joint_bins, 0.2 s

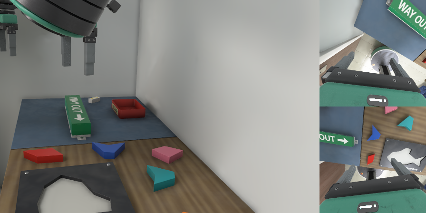R joints 54 35 -67 109 -117 99 -114, 521 -136 243, 0 0 -100, 0 -100 0, 110. L joints 18 43 -22 115 50 -110 34, 484 331 218, 0 0 -100, 0 -100 0, 110. Torso joints 832. Base. Camera 199 -819 374, 63 72 -29, 77 -64 7

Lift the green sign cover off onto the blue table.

128 128 128 128 128 127 127 255 129 127 127 128 128 127 128 255 128 130 126 123
